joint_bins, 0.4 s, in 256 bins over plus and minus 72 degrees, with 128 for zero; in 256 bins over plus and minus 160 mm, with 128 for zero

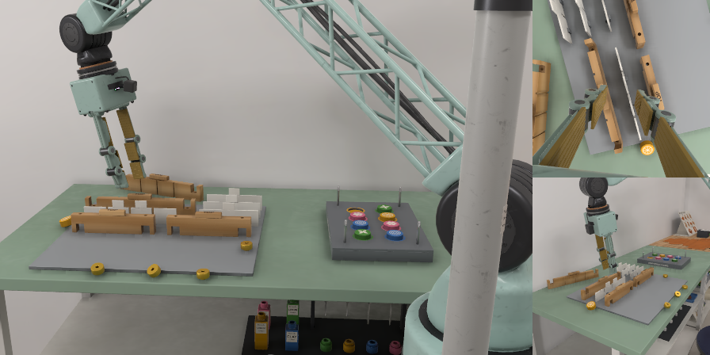R joints -4 45 75 -7 71 -6, 888 23 130, -18 -13 -97, -24 97 -9, 54. Torso joints 22. Base. Camera -242 838 530, 62 -73 -29, -76 -65 0

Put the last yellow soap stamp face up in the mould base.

122 143 97 128 149 106 78 128 128 128 128
